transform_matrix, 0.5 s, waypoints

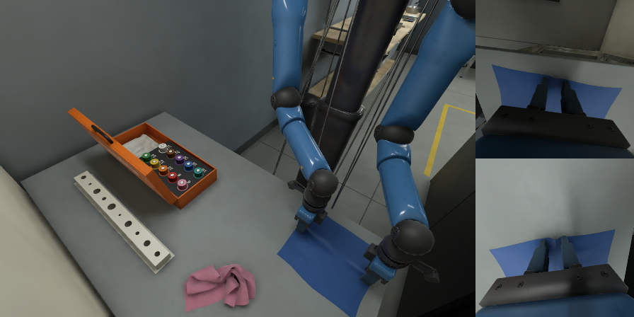R 340 122 13, 0 0 -100, -100 7 0, 27. L 354 344 13, 0 0 -100, 100 -6 0, 28. Base. Camera 808 189 701, -58 -44 -69, -64 77 4
right matrix: -0.068 -0.998 0.002 0.340 -0.998 0.068 0.001 0.122 -0.001 -0.002 -1.000 0.013; gripper: 0.027
left matrix: 0.062 0.998 0.001 0.354 0.998 -0.062 0.003 0.344 0.003 0.001 -1.000 0.013; gripper: 0.028
base: 0.000 0.000 0.000

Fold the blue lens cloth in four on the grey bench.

right matrix: -0.068 -0.998 0.003 0.340 -0.998 0.068 0.000 0.121 0.000 -0.003 -1.000 0.010; gripper: 0.022
left matrix: 0.062 0.998 -0.007 0.354 0.998 -0.062 0.002 0.344 0.002 -0.007 -1.000 0.009; gripper: 0.021
